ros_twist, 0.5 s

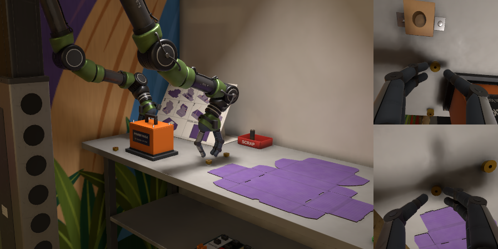R 493 -258 846, -1 0 -100, 97 -26 0, 30, tips 0 -24 145, 12 23 147, -12 23 147. L 507 130 845, 0 -1 -100, 0 -100 1, 30, tips 0 24 145, 12 -23 147, -12 -23 147. Base. Camera -584 -1236 1285, 68 70 -22, 72 -70 1

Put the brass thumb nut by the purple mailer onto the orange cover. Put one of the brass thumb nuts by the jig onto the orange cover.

right_twist: {linear: {x: 0.000, y: 0.003, z: -0.052}, angular: {x: 0.00, y: 0.00, z: 0.02}}
right_gripper: {position: 0.024}
right_thumb: {thumb_x: 0.000, thumb_y: 0.008, thumb_z: 0.000}
right_index: {index_x: 0.000, index_y: -0.008, index_z: 0.000}
right_middle: {middle_x: 0.000, middle_y: -0.010, middle_z: 0.000}
left_twist: {linear: {x: 0.000, y: -0.004, z: -0.052}, angular: {x: 0.01, y: -0.01, z: 0.00}}
left_gripper: {position: 0.024}
left_thumb: {thumb_x: 0.000, thumb_y: -0.008, thumb_z: 0.000}
left_index: {index_x: 0.000, index_y: 0.011, index_z: 0.001}
left_middle: {middle_x: 0.000, middle_y: 0.008, middle_z: 0.000}
cmd_vel: {linear: {x: 0.000, y: 0.000}, angular: {z: 0.000}}
